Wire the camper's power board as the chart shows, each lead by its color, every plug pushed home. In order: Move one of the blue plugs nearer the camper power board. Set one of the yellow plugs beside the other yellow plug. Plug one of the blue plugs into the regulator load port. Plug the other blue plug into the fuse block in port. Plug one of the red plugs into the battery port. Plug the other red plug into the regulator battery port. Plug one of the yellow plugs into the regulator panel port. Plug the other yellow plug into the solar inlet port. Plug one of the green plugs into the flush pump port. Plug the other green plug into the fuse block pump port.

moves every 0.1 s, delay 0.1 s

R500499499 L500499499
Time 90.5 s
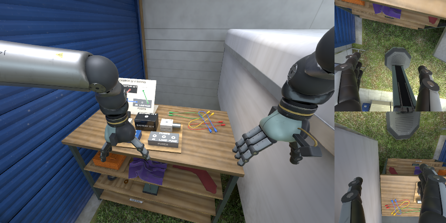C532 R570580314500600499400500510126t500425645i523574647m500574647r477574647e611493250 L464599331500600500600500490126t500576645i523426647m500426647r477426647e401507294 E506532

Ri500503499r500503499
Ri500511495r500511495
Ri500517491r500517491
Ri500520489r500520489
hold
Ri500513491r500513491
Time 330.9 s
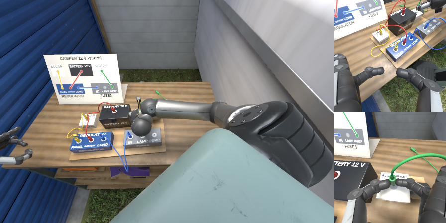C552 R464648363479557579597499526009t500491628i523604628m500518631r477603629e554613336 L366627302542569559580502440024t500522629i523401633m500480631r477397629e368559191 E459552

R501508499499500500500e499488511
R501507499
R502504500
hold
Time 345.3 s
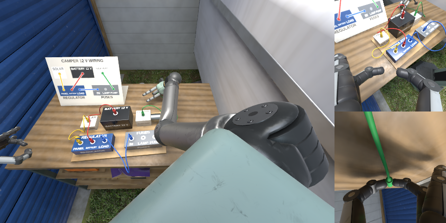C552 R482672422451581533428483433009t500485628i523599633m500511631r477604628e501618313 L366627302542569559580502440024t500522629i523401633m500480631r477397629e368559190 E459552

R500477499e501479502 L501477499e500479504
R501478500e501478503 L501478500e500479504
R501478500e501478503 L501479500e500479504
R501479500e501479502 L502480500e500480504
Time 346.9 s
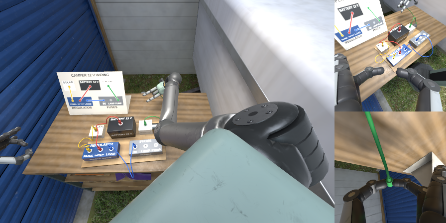C552 R482672422451581533428484432009t500485628i523599633m500511631r477604628e501618313 L366627302542569559580502440024t500522629i523401633m500480631r477397629e368559191 E459552

R516473492507486487500
R519464488510479482500
R517461482512474478500
R513463476514472476500
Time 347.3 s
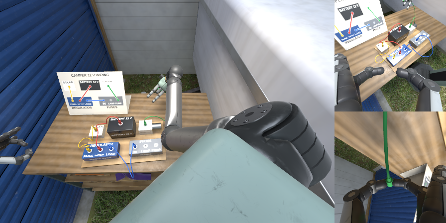C552 R488660418461587532446507416009t500485628i523599633m500511631r477604628e508623310 L366627302542569559580502440024t500522629i523401633m500480631r477397629e368559191 E459552

R508466472514470475500 L501499499
R503471469514469474500
R499477467513470473500e534512492
R497482464512471472500e536509494
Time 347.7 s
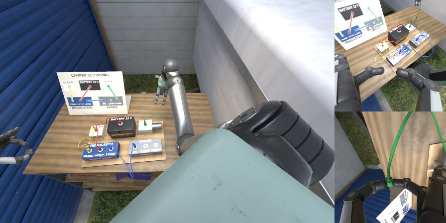C552 R491647406480590539497539408008t500485628i523599633m500511631r477604628e522631305 L366627302542569559580502440024t500522629i523401633m500480631r477397629e368559191 E459552

R496488461512472472500
R494493460511474473500
R492499459510476474500
R491503460509477474500
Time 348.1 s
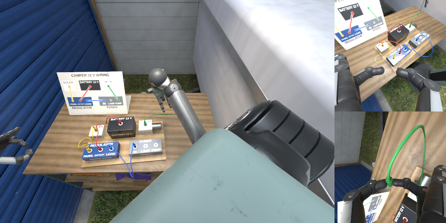C552 R488642389500586551550544425008t500485628i523599633m500511631r477604628e541634303 L366627302542569559580502440024t500522629i523401633m500480631r477397629e368560191 E459552

R491508462507477476500
R491512463507477477500
R492516464507478479500e525486520
R494519466507479481500
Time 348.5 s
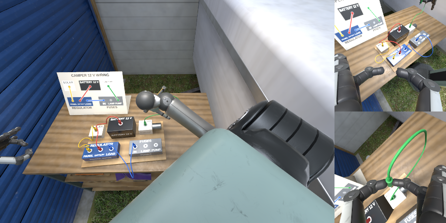C552 R484647370510575565587525458008t500485628i523599633m500511631r477604628e559629312 L366628302542569559580502440024t500522629i523401633m500480631r477397629e368560191 E459552

R495520469506481484500
R495521472506482486500
R496521472506483487500
R498520472506484489500
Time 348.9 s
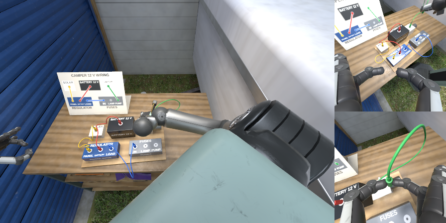C552 R482655359507567574598508483008t500485628i523599633m500511631r477604628e563624319 L366627302542569559580502440024t500522629i523401633m500480631r477397629e368560191 E459552

R501518471505484492500
R505517469505484494500
R507515469505485497500
R508514470505486500500
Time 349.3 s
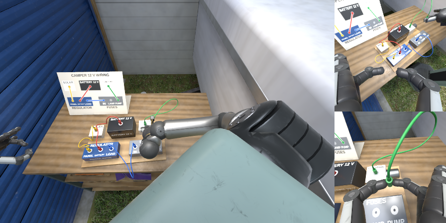C552 R483664344493559581599497510008t500485628i523599633m500511631r477604628e563618327 L366627302542569559580502440024t500522629i523401633m500480631r477397629e368560191 E459552

R507513475503488501500
R503513480502489501500e490492513
R500513488501491501500e486491515
R498512495499493501500e486490514
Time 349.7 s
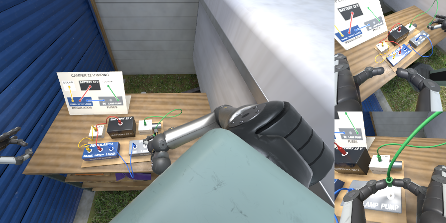C552 R484669336478555581596498527009t500485628i523599633m500511631r477604628e559614333 L366627302542569559580502440024t500522629i523401633m500480631r477397629e368560191 E459552

R498509498498495501500e488491511
R499506499499497500500e490493509
R500504499e492494507
R500502499499499500500e494495506
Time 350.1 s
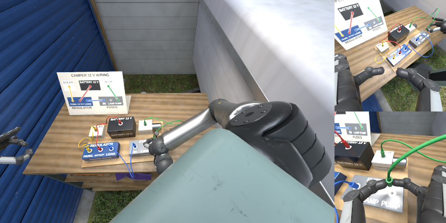C552 R483673335474555579595499532009t500485628i523599633m500511631r477604628e555611336 L366627302542569559580502440024t500522629i523401633m500480631r477397629e368560191 E459552

R500500499e496497504
hold
hold
hold
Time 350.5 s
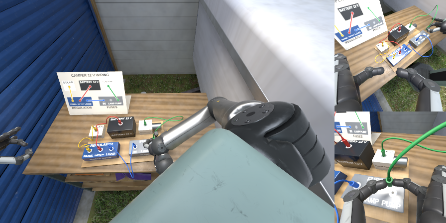C552 R483673335473556578594500533009t500485628i523599633m500511631r477604628e554610338 L366627302542569559580502440024t500522629i523401633m500480631r477397629e368560191 E459552

hold
R504506495e494499502
R507513491e490498503
R506514493e487498504
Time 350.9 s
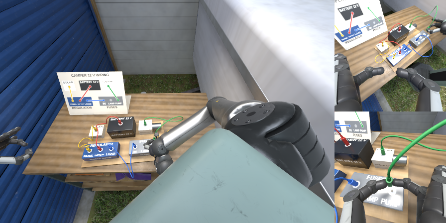C552 R484676333473556578594500533009t500485628i523599633m500511631r477604628e552610338 L366627302542569559580502440024t500522629i523401633m500480631r477397629e368560191 E459552

R504513497500500499500e487498504
R502511499e488498503
R501509500e489498503
R501508500
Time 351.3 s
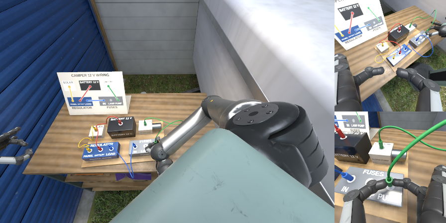C552 R485681332473556578594499533009t500485628i523599633m500511631r477604628e548609339 L366628302542569559580502440024t500522629i523401633m500480631r477397629e368560191 E459552

R501508499
R501507498
R501507498
R501508499
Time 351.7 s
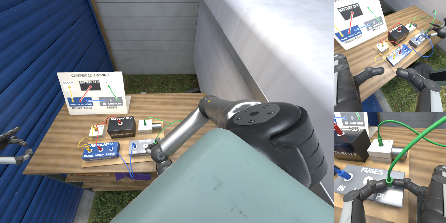C552 R485684332473556578594499533009t500485628i523599633m500511631r477604628e545610340 L366627302542569559580502440024t500522629i523401633m500480631r477397629e368560191 E459552

R501509500
R501510500
R501510500
hold
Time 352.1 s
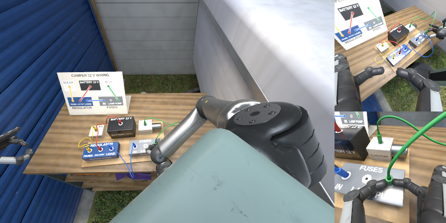C552 R485686333473556578594499533009t500485628i523599633m500511631r477604628e543610340 L366628303542569559580502440024t500522629i523401633m500480631r477397629e368560192 E459552

hold
hold
hold
hold
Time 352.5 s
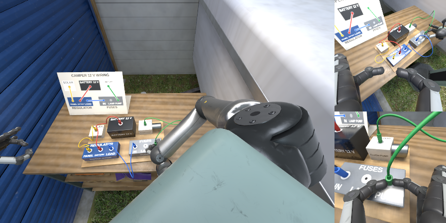C552 R485687333473556578594499533009t500485628i523599633m500511631r477604628e542610340 L366627303542569559580502440024t500522629i523401633m500480631r477397629e368560192 E459552

hold
R501501499500500500500t500512493m500480487
R501500499t500505497i500501499m500491495
R501499499t500499500i500501500m500499500
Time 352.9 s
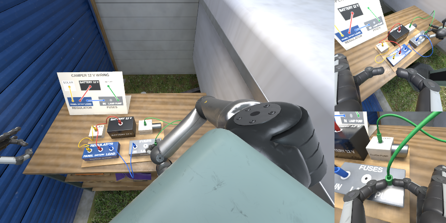C552 R485687333473556578594499533009t500485628i523599633m500511631r477604628e542610339 L366627302542569559580502440024t500522629i523401633m500480631r477397629e368560192 E459552

R502498498m500501500
R503497493t500499500i500501499
R505495486t500498500i500500501m500502500
R509487477498500500500t500497500i500501500m500504500
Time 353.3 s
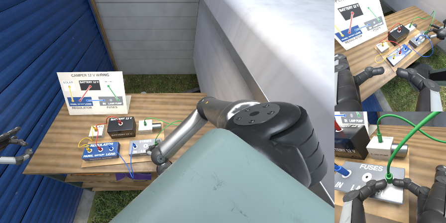C552 R486685329473556578594499533010t500484628i523599632m500512631r477604628e545611338 L366627302542569559580502440024t500522629i523401633m500480631r477397629e368560191 E459552

R511479471495500499500t500494501i500502498m500507500
R510471475494500498500t500491501i500503497m500510500r500499501
R507466483493500498500t500489502m500511500
R504470491494499498500t500487502m500512500
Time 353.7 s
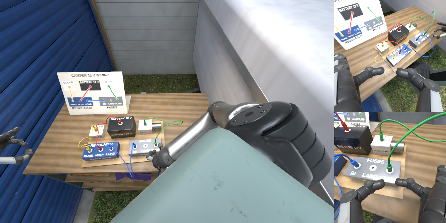C552 R489676320475563574594499533024t500478629i523601631m500519631r477603629e555613335 L366627302542569559580502440024t500522629i523401633m500480631r477397629e368560191 E459552

R503477496496499499500t500491500m500509500
R501486498498500500500i500501499
R501495499499500500500
hold
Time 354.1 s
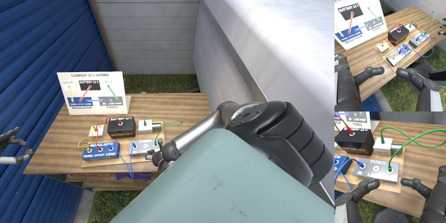C552 R490668318476568570594499533044t500468629i523602629m500530631r477603629e564612334 L366627302542569559580502440024t500522629i523401633m500480631r477397629e368560191 E459552

hold
hold
hold
hold
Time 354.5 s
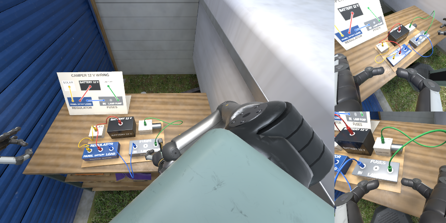C552 R490668318476568570594499533045t500468629i523602629m500530631r477603629e564612334 L366627302542569559580502440024t500522629i523401633m500480631r477397629e368560191 E459552

hold
hold
hold
hold
